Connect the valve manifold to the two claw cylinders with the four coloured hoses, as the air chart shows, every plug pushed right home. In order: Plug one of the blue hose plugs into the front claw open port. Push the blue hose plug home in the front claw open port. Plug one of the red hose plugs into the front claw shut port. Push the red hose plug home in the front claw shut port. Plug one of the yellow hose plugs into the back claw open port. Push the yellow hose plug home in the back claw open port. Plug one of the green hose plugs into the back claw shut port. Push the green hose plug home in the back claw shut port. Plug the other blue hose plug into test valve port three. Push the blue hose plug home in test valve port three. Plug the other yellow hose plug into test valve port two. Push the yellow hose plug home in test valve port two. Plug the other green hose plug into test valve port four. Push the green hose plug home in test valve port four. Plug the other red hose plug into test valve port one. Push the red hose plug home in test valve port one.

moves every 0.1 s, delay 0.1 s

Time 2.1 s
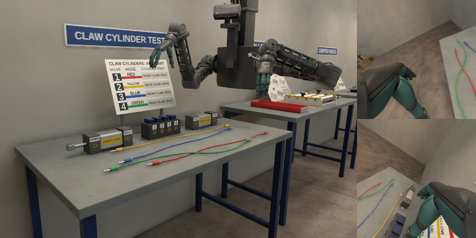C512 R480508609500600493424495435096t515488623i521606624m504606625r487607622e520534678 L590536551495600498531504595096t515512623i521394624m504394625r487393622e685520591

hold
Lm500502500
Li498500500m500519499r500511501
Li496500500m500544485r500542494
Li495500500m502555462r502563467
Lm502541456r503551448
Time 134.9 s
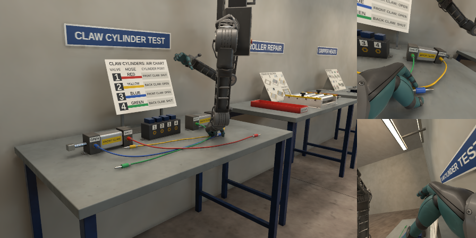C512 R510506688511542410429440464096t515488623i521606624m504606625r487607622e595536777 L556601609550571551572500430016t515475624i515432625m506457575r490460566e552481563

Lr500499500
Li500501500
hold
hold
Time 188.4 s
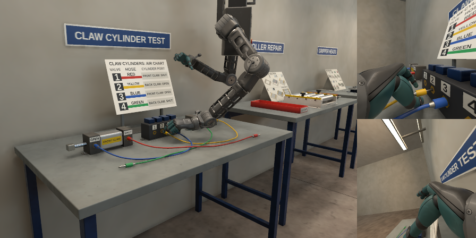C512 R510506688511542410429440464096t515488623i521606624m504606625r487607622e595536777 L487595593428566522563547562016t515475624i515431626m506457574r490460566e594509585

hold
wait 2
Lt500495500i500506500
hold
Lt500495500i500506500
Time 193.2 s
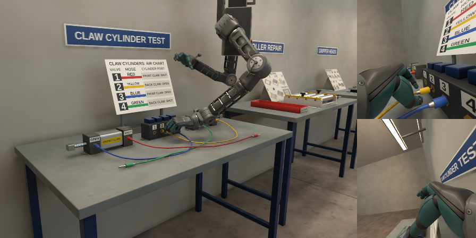C512 R510506688511542410429440464096t515488623i521606624m504606625r487607622e595536777 L487594592433573516565547559012t514472624i515434625m506456567r490458561e598509587

Lr500501503
Lt500496500i500505500m500501503r500501502
hold
Li501505500
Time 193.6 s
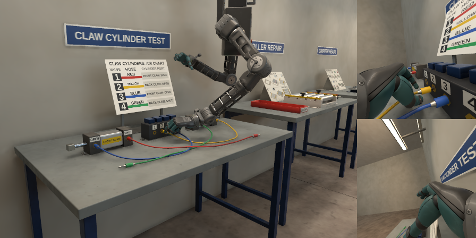C512 R510506688511542410429440464096t515488623i521606624m504606625r487607622e595536777 L488594592433573516565547559008t515469624i515438625m507457574r490460566e598509586

Lt500497500i501505500
Lt500497500i501505500
Lt500497500i500505500
Lt500497500i500505500
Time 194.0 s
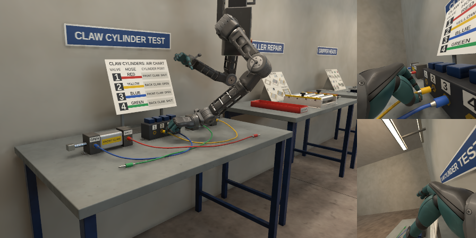C512 R510506688511542410429440464096t515488623i521606624m504606625r487607622e595536777 L488594592433573516565547559002t515466624i516443626m507457574r490460566e598509586

Lt500497499i500504498
Lt501490497i502511496m500500498r500500498
Lt502481494i504519492m500500497r500500497
Lt502479492i504521491m500500497
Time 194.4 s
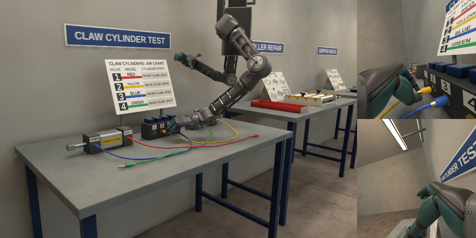C512 R510506688511542410429440464096t515488623i521606624m504606625r487607622e595536777 L488594592433573516565547559000t515465624i516445625m507457573r490460565e598509586

L498499503t502479492i504521491m500500497r500500497
L496498505m500500497r500500497
L494498507t502478492i504523490m500500497
L492499509t503478491m500500497r500500497
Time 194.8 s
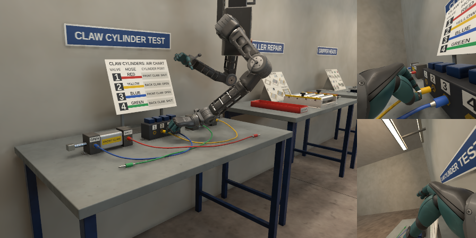C512 R510506688511542410429440464096t515488623i521606624m504606625r487607622e595536777 L488594592433573516565547560000t515464624i516446626m507457569r490460562e599509587

Lm500500497
Li504524489m500500497r500499497
hold
Lm500499498r500499498
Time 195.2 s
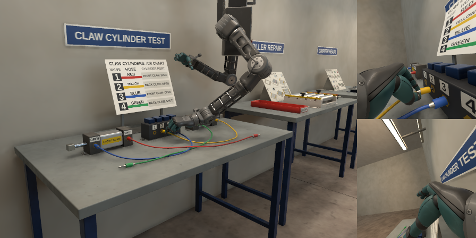C512 R510506687511541410429440464096t515488623i521606624m504606625r487607622e595536777 L487594592433573515565547560000t513463624i516445626m507457565r490459558e599510588

L494500508
L492500509
L491500511m500499499r500499499
L490500513
L489499514
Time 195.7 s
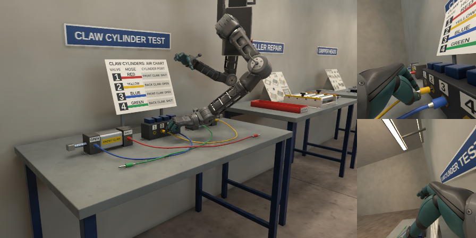C512 R510506687511541410429440464096t515488623i521606624m504606625r487607622e595536777 L487594593433573515565547560000t513463623i516445626m507455563r490458556e599511588

L488499515
L490500512
hold
hold
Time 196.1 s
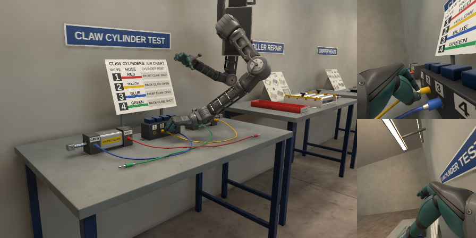C512 R510506687511541410429440464096t515488623i521606624m504606625r487607622e595536777 L485594595433573515565547560000t512463623i516445626m507455563r490458556e598512589

hold
hold
L496500504
L500500499t505479492r500499500
L501501499t504486495i503516493m500500502r500500502
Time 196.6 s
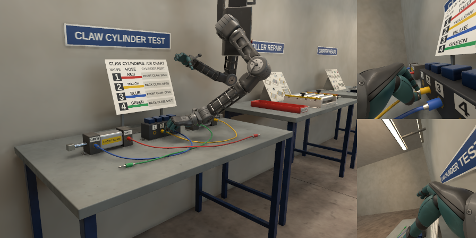C512 R510506687511541410429440464096t515488623i521606624m504606625r487607622e595536777 L485594595433573515565547560000t513463624i516445626m507455563r490458556e598511589

Lt502500499i500499498m500501504r500502506
Lt501510500i498488499m500501506r500501507
Lt501512501i498487500m500501508r500501506
Lt501512501i499488500r500501505
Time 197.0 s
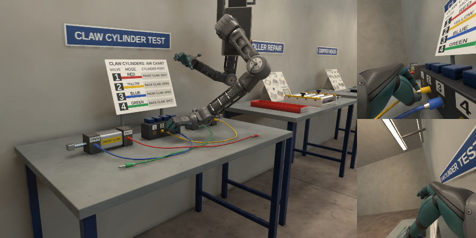C512 R510506688511542410429440464096t515488623i521606624m504606625r487607622e595536777 L486594595433572516565547559006t515468623i516439625m507456568r490459562e598511588

L500500499t500505500i499495500m500501504
Lt500501500i500499500m499500502
hold
hold
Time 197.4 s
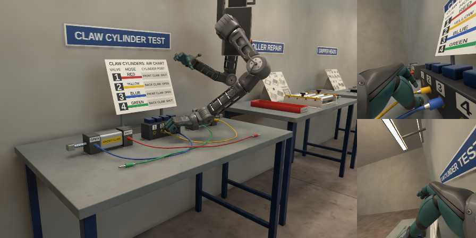C512 R510506688511542410429440464096t515488623i521606624m504606625r487607622e595536777 L486594594433572516565547559017t515475624i515431625m506456574r490460566e598511588

L502494497499496501500
L504488493498492503500
L504484487498489504500e512501510
L501482481498487505500
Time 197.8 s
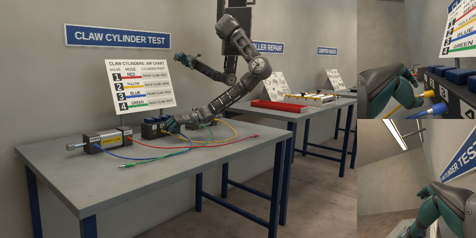C512 R510506688511542410429440464096t515488623i521606624m504606625r487607622e595536777 L487590591429570508557550565017t515475624i515431625m506456574r490460566e602511591

L496481471498485506500
L493483465498483506500
L488485459499482506500
L485487455501482506500e488515509
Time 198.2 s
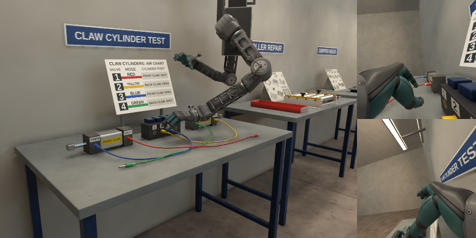C512 R510506688511542410429440464096t515488623i521606624m504606625r487607622e595536777 L483582576424564488536556575017t515475624i515431625m506456574r490460566e603515597

L483488453502483505500e483514505
L483489452502483505500e479514505
L484490453504483504500e477514505
L485492453505483504500e474514503
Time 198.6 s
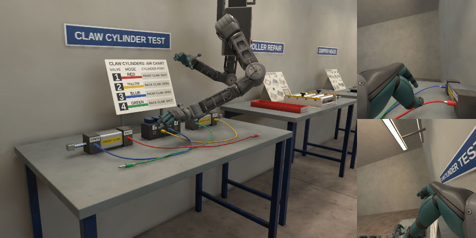C512 R510506688511542410429440464096t515488623i521606624m504606625r487607622e595536777 L477578557424560474515555582017t515475624i515431625m506456574r490460566e597520599

L486493454506483504500e472513502
L488495456507483504500e471511501
L490497459508484504500
L491499461509484503500
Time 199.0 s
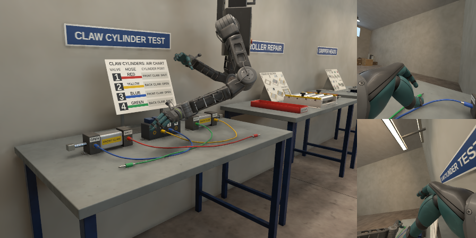C512 R510506688511542410429440464096t515488623i521606624m504606625r487607622e595536777 L471576537429558461490547588017t515475624i515431625m506456574r490460566e585525600

L491500463510484503500
L491501466510485504500
L491502469511486504500
L490502471513487503500
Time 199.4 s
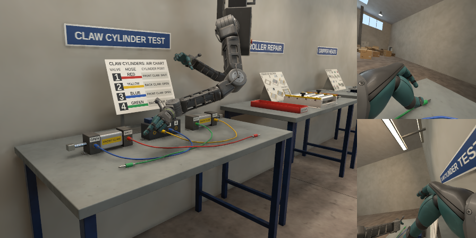C512 R510506688511542410429440464096t515488623i521606624m504606625r487607622e595536777 L468576522435561455468532589017t515475624i515431625m506456574r490460566e572527599

L488501473514488503500
L487501477514489504500
L489501483512491504500
L492501488511493503500
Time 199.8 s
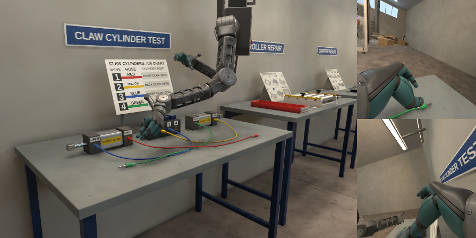C512 R510506688511542410429440464096t515488623i521606624m504606625r487607622e595536777 L463577511439566457452512587017t515475624i515431625m506456574r490460566e557526598

L494500492509494502500
L495499495506496501500
L498500498503498501500
hold
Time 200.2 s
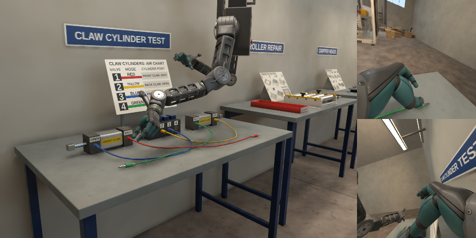C512 R510506688511542410429440464096t515488623i521606624m504606625r487607622e595536777 L460577508440569460445500584017t515475624i515431625m506456574r490460566e549524596

hold
hold
hold
R500505500e500505500 L500505500e498506503
R500513500e500513500 L500513500e498514503
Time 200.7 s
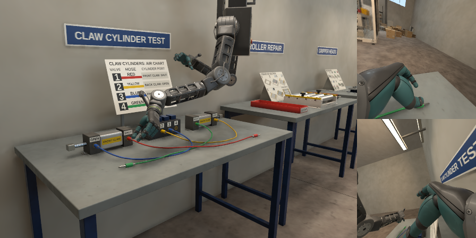C512 R510506688511542410429440464096t515488623i521606624m504606625r487607622e595537777 L460577508440569460445500584017t515475624i515431625m506456574r490460566e549525597

R500521500e501519500 L500521501e499520501
R500525500e502521500 L500525500e499521500
R500525500e502521500 L500525499e498521500
R500522500e501521500 L500522500e499521500
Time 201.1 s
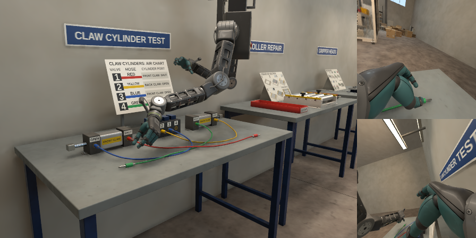C512 R510516688511542410429440464096t515488623i521606624m504606625r487607622e595546777 L460587508440569460445500584017t515475624i515431625m506456574r490460566e548534597

R500520500e500521500 L500519500e500521500
R500517500e498521500 L500517500e502521499
R500511500e497517500 L500511500e502517499
R500503500
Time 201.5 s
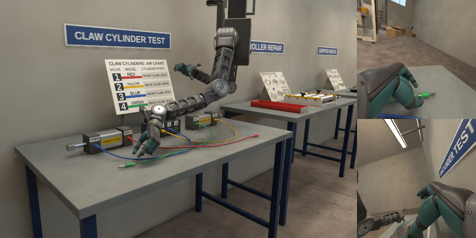C512 R510524688511542410429440464096t515488623i521606624m504606625r487607622e595554777 L460595508440569460445500584017t515475624i515431625m506456574r490460566e549542597

hold
hold
hold
hold
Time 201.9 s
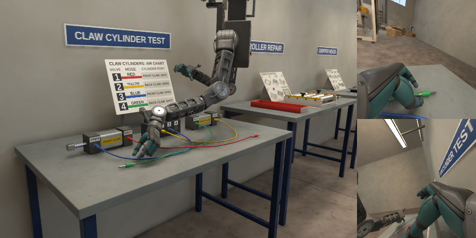C512 R510524688511542410429440464096t515488623i521606624m504606625r487607622e595554777 L460595508440569460445500584017t515475624i515431625m506456574r490460566e549543597

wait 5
L494505491500502500500e487497499
L488511483500503500500e473491498
L487513485e472489497
L490513492
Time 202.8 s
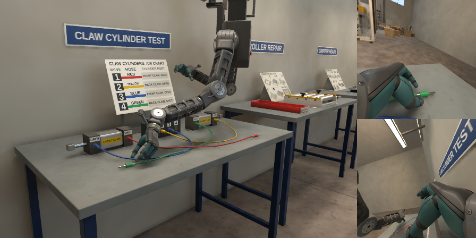C512 R510524688511542410429440464096t515488623i521606624m504606625r487607622e595554777 L458598504439569462447500585017t515475624i515431625m506456574r490460566e544541597

L496513498
L499509500
L500504500
L500503500
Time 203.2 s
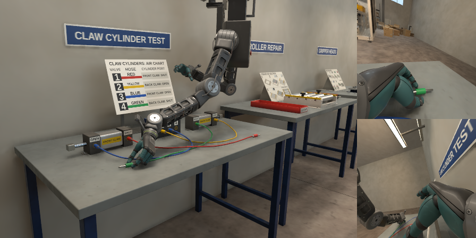C512 R510524688511542410429440464096t515488623i521606624m504606625r487607622e595554777 L455602502438569462447500585017t516475624i515431625m506456574r490460566e537538596

Lt499499500
hold
Lt499495500i500504500
L501501501
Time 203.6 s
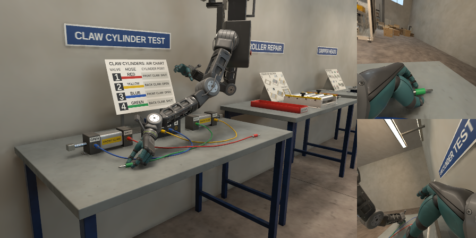C512 R510524688511542410429440464096t515488623i521606624m504606625r487607622e595554777 L455602502438569462447500585016t516475624i515432625m506456574r490460566e537537596

L501500501t499495500i500505500
Lt499496500i500505500
Lt499496500i500505500
Lt499496500i500505500
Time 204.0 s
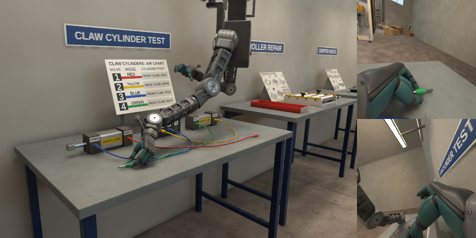C512 R510524688511542410429440464096t515488623i521606624m504606625r487607622e595554777 L455602502439569462447500585008t516469625i516437626m506456574r490460566e537538596

Lt499495500i500505500
Lt499499499i500502499
Lt500488496i502512496m500500499r500500499
Lt501478491i504522490m500500497r500500497
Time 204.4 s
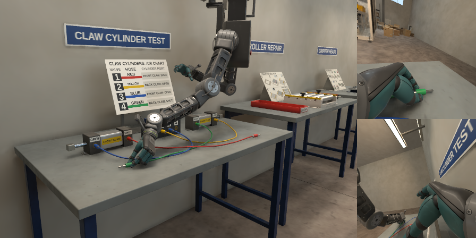C512 R510524688511542410429440464096t515488623i521606624m504606625r487607622e595554777 L455602502439569462447500585005t516468625i515440626m506456574r490460566e537538596

R500497500 L500497500t501481493i503517493
R500492500e500492500 L500492500t501487496i502512496m500500497r500500497e500492500
R500487500e501485500 L500486500m500500497r500500497e499484500
R500482500e501480500 L499480500m500500497e499479500
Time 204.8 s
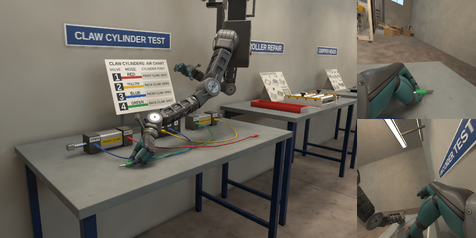C512 R510521688511542410429440464096t515488623i521606624m504606625r487607622e595551777 L455600502439569462447500585003t515466624i516441625m506456571r490460562e537535596

R500478500e499479500 L500477500m500500497r500500497e502480500
R500473500e497479500 L500473500e504480500
R500475500e498479500 L500475500m500500497r500499497e502480500
R500478500e500479500 L500479500e500479500
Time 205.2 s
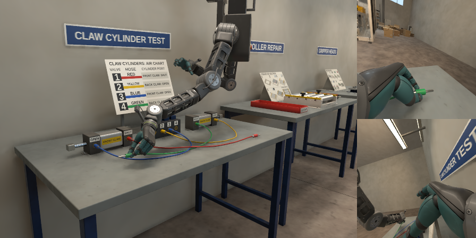C512 R510511688511542410429440463096t515488623i521606624m504606625r487607622e594542777 L455589502439569462447500585003t515466624i516441625m506455568r490460559e538526596

R500480500e501479500 L500480500m500500497r500499498e499479500
R500479500e500479500 L500479500e500479500
R500478500e500479500 L500478500m500500497r500499499e500479500
R500478500e500479500 L500478500e500479500
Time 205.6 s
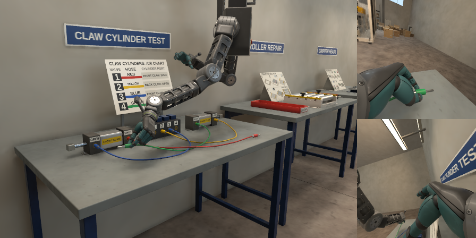C512 R510503688511542410429440464096t515488623i521606624m504606625r487607622e594535777 L455581502439569462447500585003t515466624i516441625m506455565r490459557e538519596

R500480500e501479500 L500480500e499478500
R500480500e501479500 L500480500e499478499
R500480500e500479500 L500479499e500478499
R500480500e500479500 L500479499e500479500
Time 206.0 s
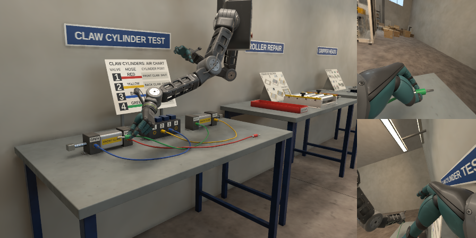C512 R510493688511542410429440464096t515488623i521606624m504606625r487607622e594524777 L455571503439569462447500585003t515466624i516441625m506455563r490458556e538508596

R500479500e500479500 L500479500e500480500
R500478500e500479500 L500478501e500480500
R500479500e500479500 L500479500e500479500
R500479500e500479500 L500479500e499479500
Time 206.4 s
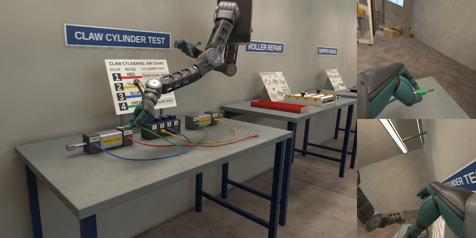C512 R510484688511542410429440464096t515488623i521606624m504606625r487607622e594515777 L455562503439569462447500585003t515466624i516441625m506455563r490458556e538499596

R500480500e500479500 L499479500e499478500
R500482500e502479500 L499482500e498477499
R500488499e503481500 L500487499e496479499
R500494499e502489500 L500493499e497488500
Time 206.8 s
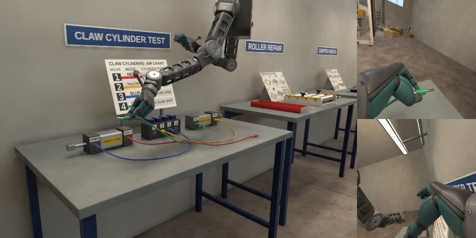C512 R510476688511542410429440464096t515488623i521606624m504606625r487607622e595506777 L455554502439569462447500585003t515466624i516441625m506455563r490458556e537489596

R500498500 L500498500
hold
hold
hold
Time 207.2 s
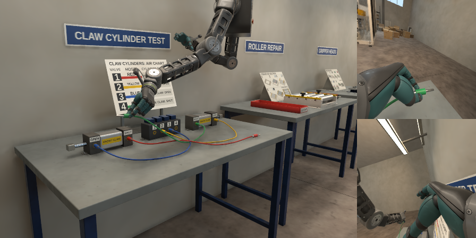C512 R510475688511542410429440464096t515488623i521606624m504606625r487607622e595505777 L455553502439569462447500585003t515466624i516441625m506455563r490458556e537489596

hold
hold
L501499500497503500500
L502500502494505500500
L506502506491507500500t503487496r499499499
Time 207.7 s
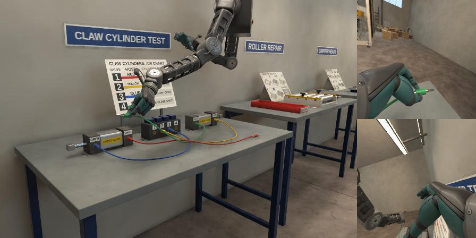C512 R510475688511542410429440464096t515488623i521606624m504606625r487607622e595505777 L455553502438568461450503586003t516466624i516441625m506455563r490458556e538489596

L508503510489510501500
L515507517488512501500
L520509523488513501500t501485495i502514495
L525512529488514502500
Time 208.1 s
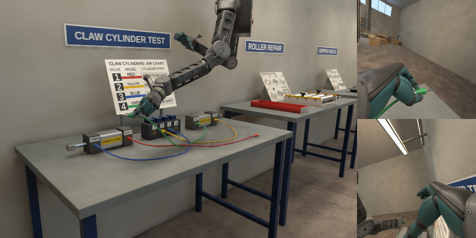C512 R510475688511542410429440463096t515488623i521606624m504606625r487607622e595505777 L460555508431561461463517591003t517467624i516441625m506455563r489457555e549494597

L528513533489515502500t501482494i503516494
L531515537491516502500t502479492i504519492e549501502
L531516539492516502500t502476490i504522490e546495498
L531516539494516502500t503474489i504525488e541492496
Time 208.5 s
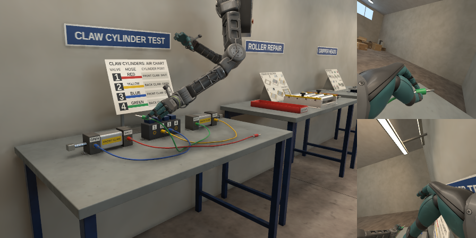C512 R510475688511542410429440463096t515488623i521606624m504606625r487607622e595505777 L474561525421553470486532594002t516465624i519441625m506455563r489457555e574496600

L531516540495515501500t504472487i502528485e537490495
L531515540496515501500t507472488
L529515540497515500500i505527486
L528516540499515500500t507472487
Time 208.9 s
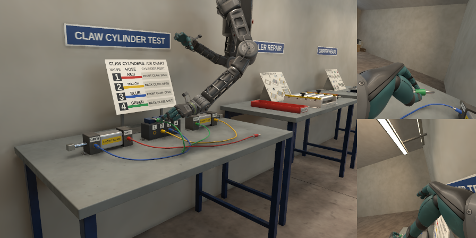C512 R510475688511542410429440463096t515488623i521606624m504606625r487607622e595505777 L485567541416551483504537593002t514466624i517442625m506455563r489457555e585493598

L528516540499514499500
L527517540500514498500
L526517541501515498500
L524517541502515497500t507475489i504524489
